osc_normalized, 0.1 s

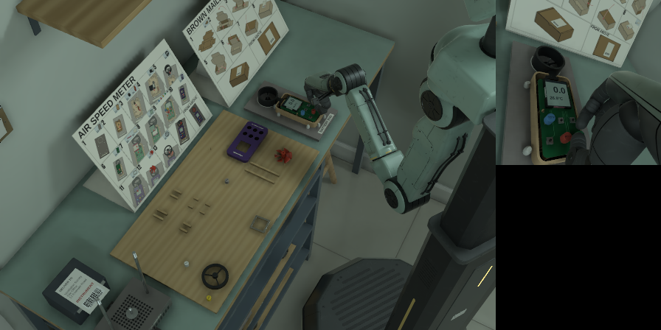R 551 4 826, 0 1 -100, 100 -6 -1, 0, tips 22 42 129, 24 69 130, 8 53 83, -13 49 74. Base. Camera -490 780 2288, 52 -27 -81, -47 -88 -1

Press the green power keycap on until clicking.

[0.000, 0.000, 0.000, 0.000, 0.000, 0.000, 0.93, 0.000, -0.010, 0.000, -0.006, 0.014, 0.000, 0.000, 0.000, 0.012, 0.000, -0.003, 0.022, 0.000, 0.000, 0.000]
